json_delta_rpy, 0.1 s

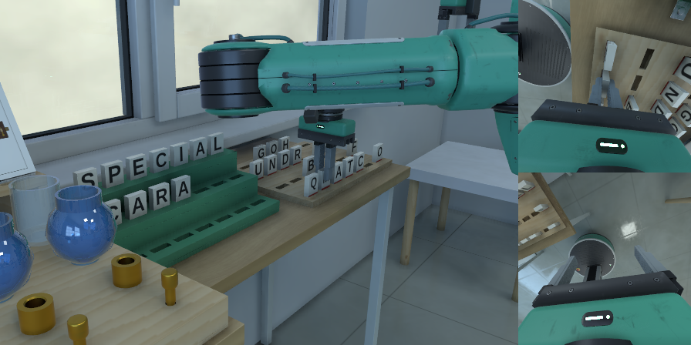R 467 -237 266, 0 0 -100, 0 -100 0, 110. L 454 231 16, 0 0 -100, 97 23 0, 11. Base. Camera -266 1002 369, 73 -60 -32, -63 -78 2

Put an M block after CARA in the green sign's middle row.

{"left": {"position": {"x": 0.1, "y": 0.1, "z": 6.0}, "grip": 0.00}}
